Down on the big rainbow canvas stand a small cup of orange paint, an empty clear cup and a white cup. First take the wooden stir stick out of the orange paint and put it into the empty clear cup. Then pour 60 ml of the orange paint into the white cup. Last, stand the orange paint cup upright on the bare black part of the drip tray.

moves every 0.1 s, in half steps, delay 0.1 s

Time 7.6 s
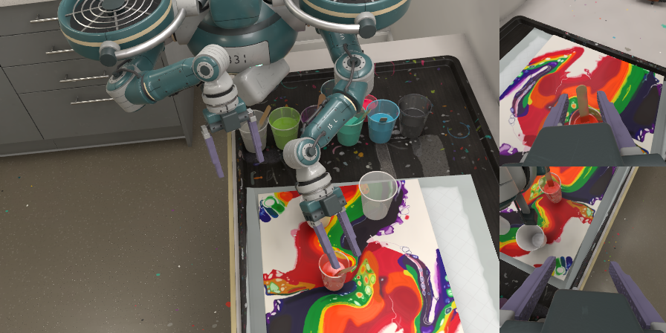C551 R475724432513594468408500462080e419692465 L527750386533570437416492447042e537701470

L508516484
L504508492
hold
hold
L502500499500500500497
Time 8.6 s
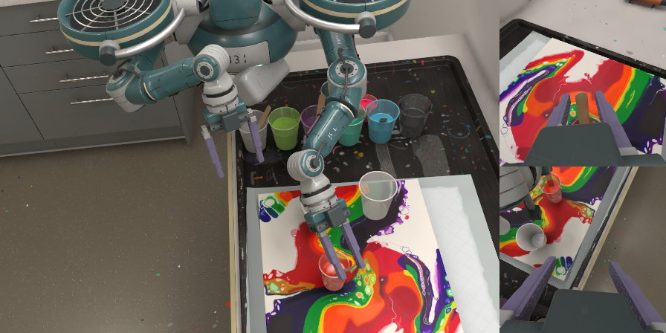C551 R475724432513594468408500462080e419692465 L529753383534569436416492447037e534703470

hold
L500500500500500500497
hold
L500500500500500500497
hold
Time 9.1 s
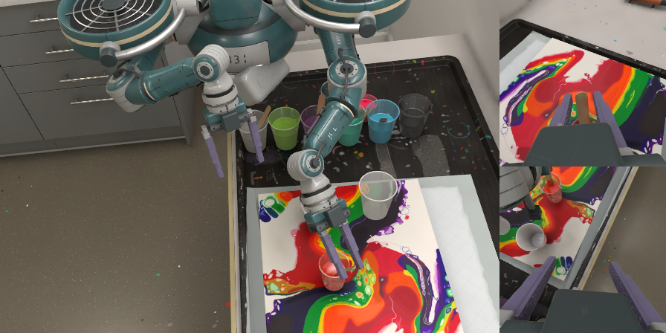C551 R475724432513594468408500462080e419692465 L529753383534569436416492447028e534703470

L500500500500500500497
hold
L500500500500500500497
hold
L500500500500500500497
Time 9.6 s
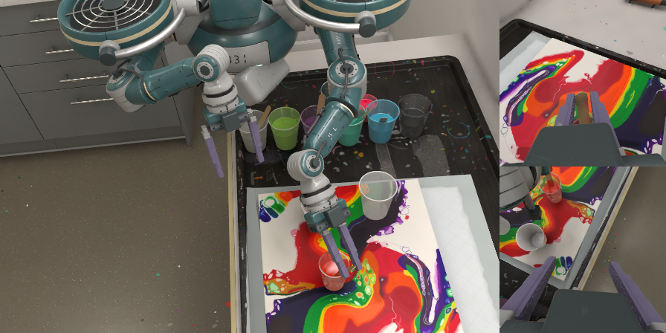C551 R475724432513594468408500462080e419692465 L529753383534569436416492447022e534703470

hold
L500500500500500500497
hold
L500500500500500500497
hold
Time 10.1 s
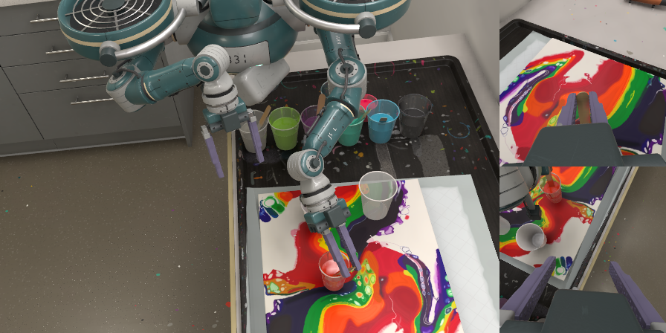C551 R475724432513594468408500462080e419692465 L529753383534569436416492447017e534703470

hold
L502484499500500500497
L502464496
L504438495
L504420495
